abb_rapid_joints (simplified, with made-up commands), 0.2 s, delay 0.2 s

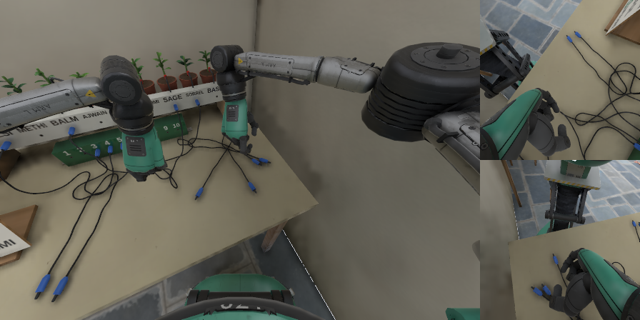R joints 102 7 -99 64 -71 104 85, 494 -38 146, 24 -42 -87, -88 28 -38, 15, tips 18 26 106, 17 68 108, 7 44 74, -10 40 66, -22 39 59. L joints 90 60 -80 123 -93 105 66, 415 235 159, 56 17 -81, 83 -5 56, 14, tips 17 -27 106, 17 -68 107, 7 -44 74, -10 -40 66, -21 -39 60. Torso joints 242. Base. Head 0 43. Camera 137 0 489, 64 0 -77, 0 -100 0
T_ROB_R: MoveAbsJ [101.9,7.0,-98.9,64.0,-70.9,103.8,84.6], v10, fine, tool0;
T_ROB_R: g_MoveTo 14.9;
T_ROB_R: Set_thumb [17.5,26.0,106.1];
T_ROB_R: Set_index [17.2,67.7,107.6];
T_ROB_R: Set_middle [6.7,44.0,73.8];
T_ROB_R: Set_ring [-9.7,40.2,65.7];
T_ROB_R: Set_little [-21.7,39.4,59.2];
T_ROB_L: MoveAbsJ [90.2,60.1,-80.0,123.2,-92.7,104.7,66.0], v10, fine, tool0;
T_ROB_L: g_MoveTo 14.2;
T_ROB_L: Set_thumb [17.2,-26.5,106.2];
T_ROB_L: Set_index [17.1,-67.9,107.5];
T_ROB_L: Set_middle [6.6,-43.6,74.4];
T_ROB_L: Set_ring [-9.9,-40.0,66.3];
T_ROB_L: Set_little [-21.4,-39.3,59.9];
Set_torso [242.2];
Set_base [0.0,0.0,0.0];
Set_head [0.1,42.9];

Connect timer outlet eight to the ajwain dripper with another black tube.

T_ROB_R: MoveAbsJ [97.9,6.7,-97.2,58.1,-64.8,103.5,94.8], v150, fine, tool0;
T_ROB_R: g_MoveTo 15.0;
T_ROB_R: Set_thumb [17.5,25.5,105.9];
T_ROB_R: Set_index [17.1,68.1,107.7];
T_ROB_R: Set_middle [6.7,43.8,73.0];
T_ROB_R: Set_little [-21.5,39.4,59.3];
T_ROB_L: MoveAbsJ [88.3,59.7,-80.0,122.8,-89.9,105.0,80.0], v60, fine, tool0;
T_ROB_L: g_MoveTo 14.3;
T_ROB_L: Set_thumb [17.2,-25.7,106.5];
T_ROB_L: Set_index [16.9,-67.8,107.5];
T_ROB_L: Set_middle [6.6,-43.6,74.5];
T_ROB_L: Set_ring [-9.9,-39.9,66.3];
T_ROB_L: Set_little [-21.2,-39.3,60.0];
Set_base [-0.1,0.0,0.0];
